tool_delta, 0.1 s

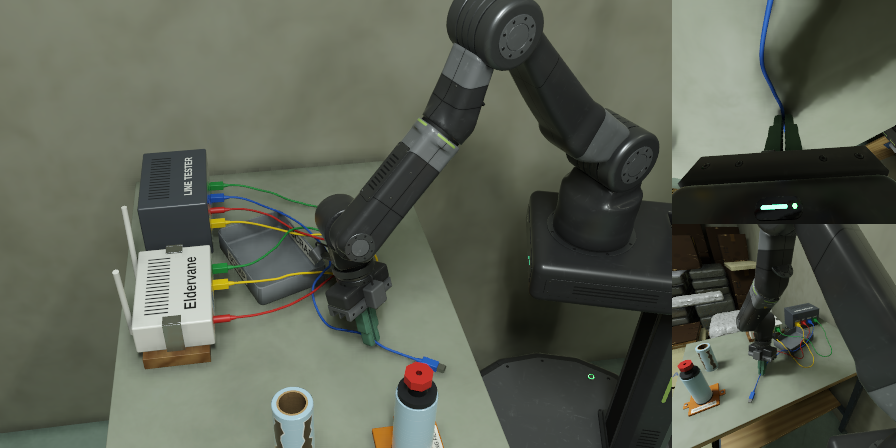R 56 919 883, 22 96 -18, 64 0 76, 3. Base. Camera 939, 0 61 79, 100 0 0

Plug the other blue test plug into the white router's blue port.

R502500501500500500529
